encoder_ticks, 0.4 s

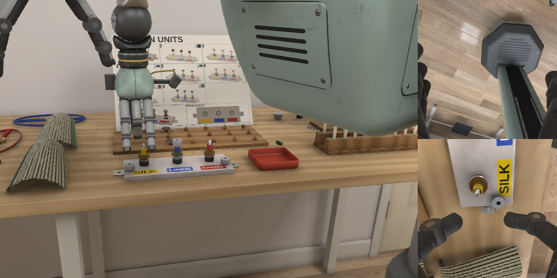R joints 99 -1 -111 80 -70 12 14, 522 53 90, 0 0 -100, -92 38 0, 41, tips 0 -35 133, 23 103 129, 0 24 131, -23 103 129. L joints 147 53 -123 140 -75 32 -99, 360 245 282, 0 0 -100, 0 -100 0, 126, tips 0 76 145, 23 -74 147, 0 -74 147, -23 -74 147. Torso joints 707. Base. Camera -178 380 356, 76 -56 -34, -59 -81 2
3174,2038,785,2964,1247,2187,2212,41,0,-35,133,23,103,129,0,24,131,-23,103,129,3720,2647,649,3636,1193,2411,926,126,0,76,145,23,-74,147,0,-74,147,-23,-74,147,707,0,0,2048

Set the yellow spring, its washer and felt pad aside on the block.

3170,2051,781,2969,1252,2182,2204,28,0,-24,129,23,103,129,0,22,131,-23,103,129,3720,2647,649,3636,1192,2411,926,126,0,76,145,23,-74,147,0,-74,147,-23,-74,147,707,0,0,2048
